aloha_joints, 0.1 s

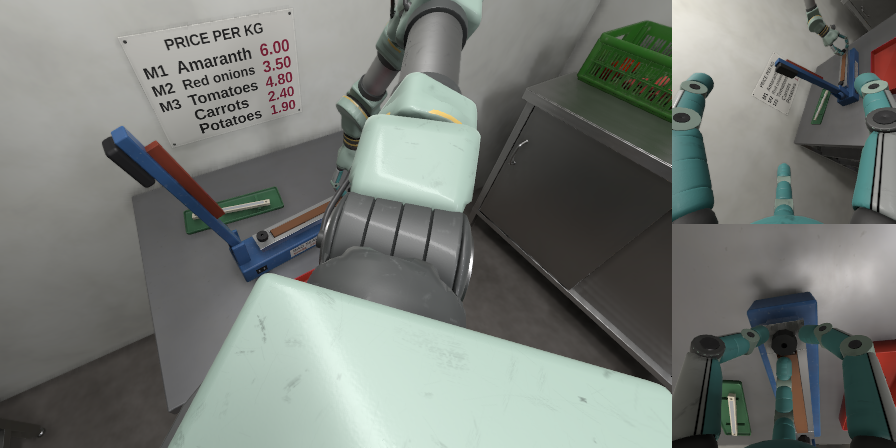R joints -2 108 -62 93 -65 33 42, 184 -664 100, 1 0 -100, -21 98 0, 36, tips 0 -26 146, 23 13 146, -22 13 146. L joints 90 52 -94 106 -15 48 142, 459 45 443, -9 -99 -7, -91 11 -41, 142, tips 0 82 147, 71 -41 147, -71 -41 147. Torso joints 478. Base. Head -73 51. Camera 48 -75 688, 19 -60 -77, -95 -30 0
[1.575, 0.909, -1.646, 1.846, -0.264, 0.843, 2.470, 1.00, 0.000, 0.082, 0.147, 0.071, -0.041, 0.147, -0.071, -0.041, 0.147, -0.041, 1.892, -1.085, 1.629, -1.135, 0.575, 0.725, 0.25, 0.000, -0.026, 0.146, 0.023, 0.013, 0.146, -0.022, 0.013, 0.146, 0.478, 0.000, 0.000, 0.000, -1.267, 0.884]

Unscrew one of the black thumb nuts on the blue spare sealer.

[1.576, 0.909, -1.646, 1.845, -0.264, 0.843, 2.470, 1.00, 0.000, 0.082, 0.147, 0.071, -0.041, 0.147, -0.071, -0.041, 0.147, -0.136, 1.904, -1.034, 1.620, -1.035, 0.546, 1.224, 0.25, 0.000, -0.026, 0.146, 0.023, 0.013, 0.146, -0.022, 0.013, 0.146, 0.478, 0.000, 0.000, 0.000, -1.267, 0.884]
